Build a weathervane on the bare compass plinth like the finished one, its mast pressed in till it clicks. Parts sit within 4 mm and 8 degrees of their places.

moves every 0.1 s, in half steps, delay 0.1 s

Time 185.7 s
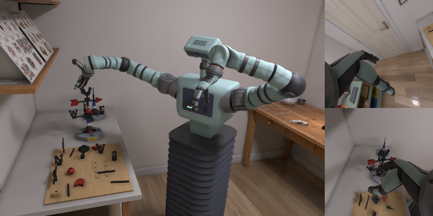C520 R377601594441579486510525596044t513511604i518568606m503568605e437574640 L534577471500600500561500579081t513510603i518411604m503410605e618556477

hold
hold
hold
hold
hold
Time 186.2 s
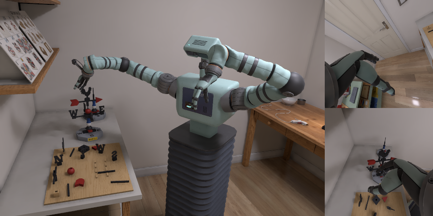C520 R377601594441580486510525596044t513511604i518568606m503568605e437574639 L533577472500600500561500579081t513510603i518411604m503410605e618556477

hold
R491508504496500503500t500498500i499501500m500501500
R482524500491498504500t500493500i499507500m500507500
R483548485487498504500t500490500i500509500m500510500
R493570470486500506500
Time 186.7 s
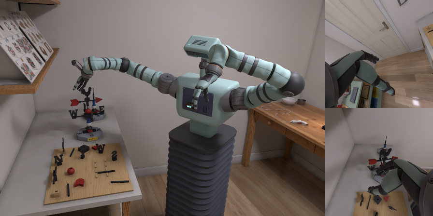C520 R374605594439578482509529595051t513508605i518572606m503571605e436576640 L533577472500600500561500579081t513510603i518411604m503410605e618556477

R504584466487502504500
R514590471489504504500
R522594482495508502500
R523596494501510498500
R521598502507514495500
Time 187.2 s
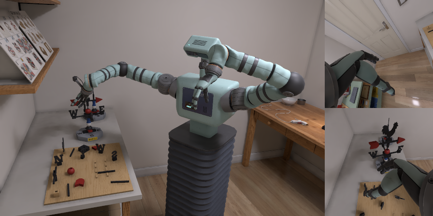C520 R376631587436574479512537592064t513501604i518577606m503578605e434584637 L533577472500600500561500579081t513510603i518411604m503410605e618556477

R520596505512516490500
R517596506515518488500
R513596505521520486500
R510594503522522484500
R508590502522520484500
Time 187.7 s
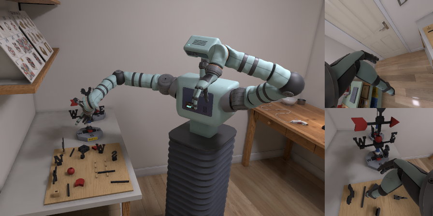C520 R380659588443582500532522592064t513501604i518577606m503578605e429598624 L533577472500600500561500579081t513510603i518411604m503410605e618556477

R506586501522518484500
R504584500521518486500
R503572499513512491500
R503558499507506495500
R504542502
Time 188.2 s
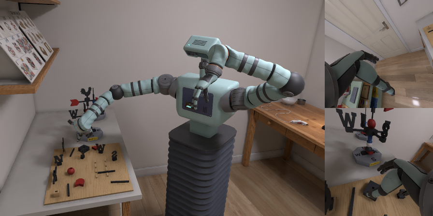C520 R381682589456587523547501588064t513501604i518577606m503578605e431615607 L533577472500600500561500579081t513510603i518411604m503410605e618556477

R503532504
R502516501
hold
hold
hold
hold
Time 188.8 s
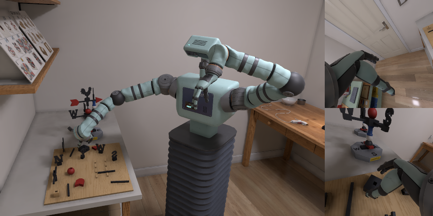C520 R381689589456587523547500588064t513501604i518577606m503578605e432618605 L533577472500600500561500579081t513510603i518411604m503410605e618556477

R504506502
R504518502502500501500
R504524502
R504522500
R502518501
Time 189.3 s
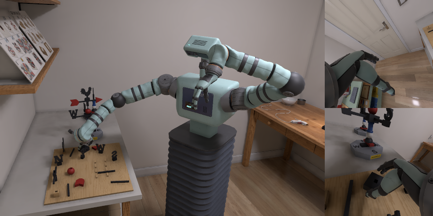C520 R381693589456586524548500588064t513501604i518577606m503578605e433621603 L533577472500600500561500579081t513510603i518411604m503410605e618556477

R502516501
R504508502
hold
hold
hold
Rt500505500i500496500m500495500
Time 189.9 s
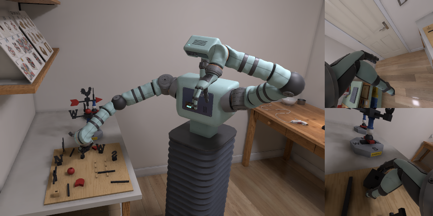C520 R381697589456586524547500588064t513501604i518577606m503578605e434624601 L533577472500600500561500579081t513510603i518411604m503410605e618556477

hold
Rt500505500m500495500
Rt500505500i500496500m500495500
Rt500505500i500496500m500495500
Rt500505500i500496500m500495500
Rt500504500i500496500m500495500
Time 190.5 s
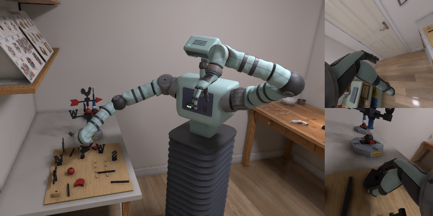C520 R381697589456586524547500588049t513509604i518570606m504570605e434624601 L533577472500600500561500579081t513510603i518411604m503410605e618556477

Rt500504500i500495500m500495500
Rt500499500i500495500m500495500
Rt500503500i500498500m500499500
Rt501511499i500495499m500498499
Rt501520497i499491498m500497499
R502488501t501521496i499489498m500495499
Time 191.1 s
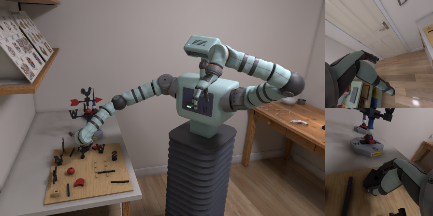C520 R381697589456586524547500588043t513511604i518567605m504567605e434624601 L533577472500600500561500579081t513510603i518411604m503410605e618556477

R502470501t501520496i499487498m500493499
R503446504i500486498m500492499
R500420509e479444532
R498404517500502500500e479432537
R498398526e484430541
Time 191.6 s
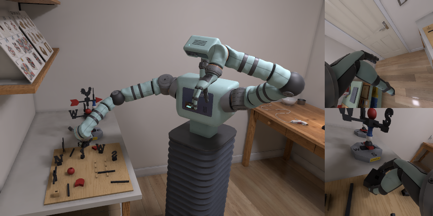C520 R381683590455586524547500588041t513513604i518567605m503567605e430612610 L533577472500600500561500579081t513510603i518411604m503410605e618556477

R497394532
R495394536500500500500
R495394540495500502500
R495396545487502504500
R496398547481502506500
